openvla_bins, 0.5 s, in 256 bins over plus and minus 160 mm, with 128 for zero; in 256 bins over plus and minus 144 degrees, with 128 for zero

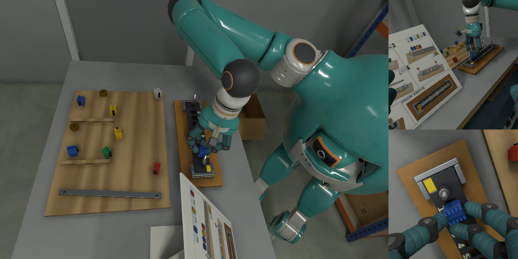R 28 47 629, -26 61 75, -94 -34 -4, 8, tips 0 -13 145, 12 20 147, -12 3 142. L 327 231 358, -82 -39 41, 55 -37 75, 126, tips 0 75 145, 12 -74 147, -12 -74 147. Base. Camera 1439, 15 -61 -78

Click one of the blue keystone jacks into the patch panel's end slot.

127 131 132 127 130 127 0 128 128 128 128 128 128 128 128 128 128 128 128 128 128 128 255 128 128 128 128 128 128 128 128 128 128 128 128
